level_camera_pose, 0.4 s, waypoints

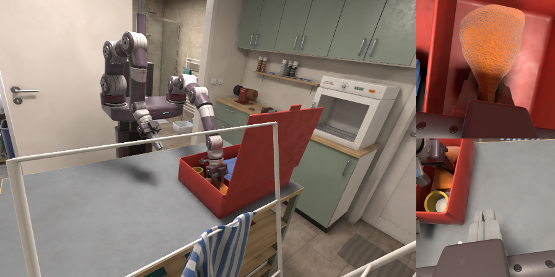R -169 432 877, 59 65 -48, -63 0 -77, 4. L 129 586 811, 22 94 -28, -79 0 -62, 23. Base. Camera 1462, 5 38 92, 99 -13 0
R458608469559565452437500423004 L532647453522594472421500438023 B500500500

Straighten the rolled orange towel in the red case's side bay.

R458608469559565452437500422007 L533648453522594472421500438020
